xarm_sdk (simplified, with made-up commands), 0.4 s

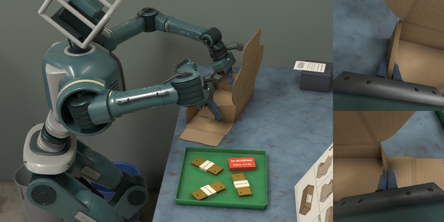R 485 -14 31, 53 -15 -84, -28 -96 -1, 2. L 580 204 30, 39 -23 -89, -50 -87 0, 9. Base. Camera 204 -1674 1040, 5 86 -51, 100 -8 -4
right.set_servo_cartesian([484.9, -14.3, 30.7, -179.4, -33.3, -16.8])
right.set_gripper_position(16)
left.set_servo_cartesian([579.9, 203.8, 30.0, 179.9, -27.0, -29.9])
left.set_gripper_position(71)
base.move(0.0, 0.0, 0.0)

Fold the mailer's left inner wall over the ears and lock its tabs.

right.set_servo_cartesian([484.5, -14.0, 24.9, -180.4, -31.8, -15.7])
right.set_gripper_position(0)
left.set_servo_cartesian([581.1, 204.1, 4.3, 179.9, -27.0, -30.9])
left.set_gripper_position(144)
base.move(-0.1, -0.1, 0.0)
